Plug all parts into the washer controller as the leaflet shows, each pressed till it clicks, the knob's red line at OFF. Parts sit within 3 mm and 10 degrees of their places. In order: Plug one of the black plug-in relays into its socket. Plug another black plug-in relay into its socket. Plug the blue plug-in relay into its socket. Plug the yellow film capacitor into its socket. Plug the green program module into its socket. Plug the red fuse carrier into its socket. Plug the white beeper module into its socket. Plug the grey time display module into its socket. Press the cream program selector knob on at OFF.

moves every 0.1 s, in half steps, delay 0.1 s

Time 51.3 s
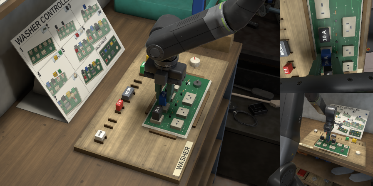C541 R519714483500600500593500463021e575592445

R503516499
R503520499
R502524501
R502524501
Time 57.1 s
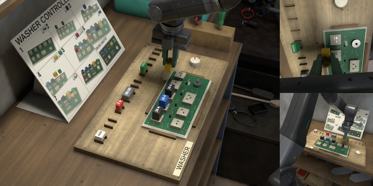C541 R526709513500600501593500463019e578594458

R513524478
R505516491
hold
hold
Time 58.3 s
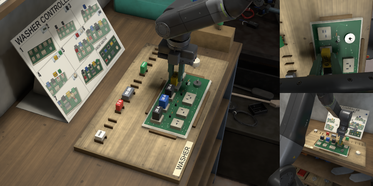C541 R529716509500600500593500463019e576595459

R503524499
hold
hold
R503508499
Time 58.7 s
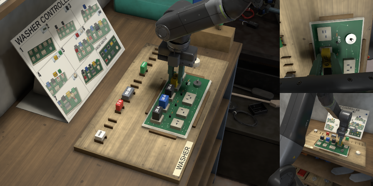C541 R529717509500600500593500463019e575596459

R503500499500500500514
hold
hold
hold
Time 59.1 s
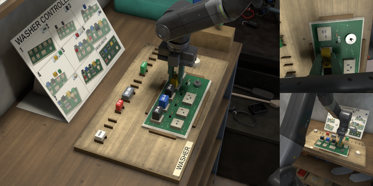C541 R529717509500600500593500463019e576596459

hold
hold
R501492498
R500472500
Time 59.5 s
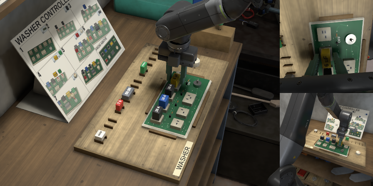C541 R529717509500600500593500463033e576595459

R498450503
R484438516
R464438530500500500497
R442458548
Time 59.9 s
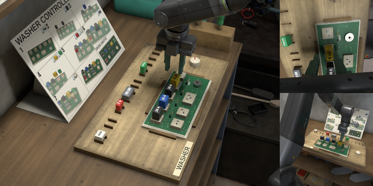C541 R525705512500600500593500463033e578594458

R431482559
R426502564
R429510563
R446528550
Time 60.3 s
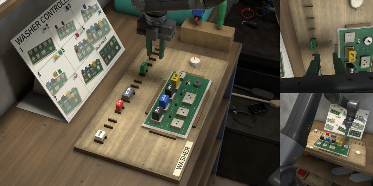C541 R509704526500600500593500463030e567604466

R465544533
R482546515
R495536504
R501518498
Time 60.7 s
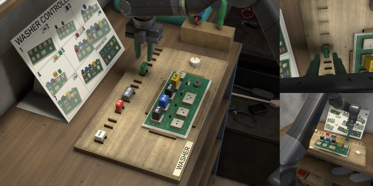C541 R504712531500600500593500463030e562611471

hold
hold
R503498499
R503502499
R503518499
